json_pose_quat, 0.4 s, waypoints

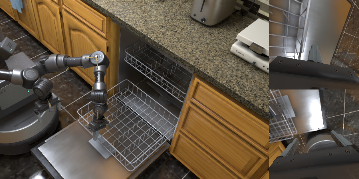R 455 41 376, 0 0 -100, 0 -100 0, 110. L 607 222 120, 20 -40 -89, 0 -91 41, 0. Camera 1345 -335 1570, -44 52 -73, 71 70 8
{"right": {"position": [0.455, 0.041, 0.376], "rotation": [0.001, 1.000, 0.000, 0.000], "gripper": 0.110}, "left": {"position": [0.607, 0.222, 0.120], "rotation": [0.209, 0.973, 0.022, 0.098], "gripper": 0.000}}

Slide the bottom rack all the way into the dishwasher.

{"left": {"position": [0.607, 0.378, 0.119], "rotation": [0.013, 0.996, 0.002, 0.091]}}
